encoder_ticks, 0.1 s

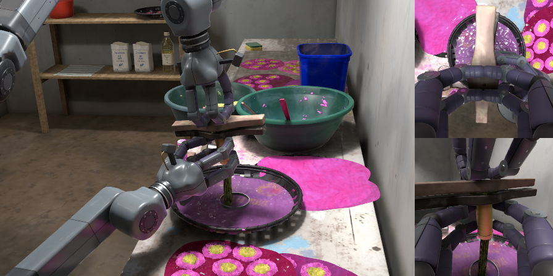R joints 12 2 -56 104 11 -5 84, 571 314 909, 51 83 22, 84 -54 11, 24, tips 20 -21 175, 22 23 175, -22 23 175, -22 -20 174. L joints -14 128 17 109 -65 70 -70, 565 313 964, 20 8 -98, -14 -98 -11, 0, tips 22 6 152, 22 -7 152, -22 -8 152, -22 6 151. Torso joints 482. Camera 749 -736 1380, -18 90 -39, 98 18 -4
2180,2072,1413,3226,2176,1987,3001,24,20,-21,175,22,23,175,-22,23,175,-22,-20,174,1890,3503,2238,3285,1309,2848,1248,0,22,6,152,22,-7,152,-22,-8,152,-22,6,151,482

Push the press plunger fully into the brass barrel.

2186,2060,1414,3247,2170,1988,3002,9,22,8,160,22,-18,153,-22,-17,154,-22,18,153,1868,3499,2223,3293,1290,2820,1255,0,22,-9,143,22,16,138,-22,16,138,-22,-16,138,482
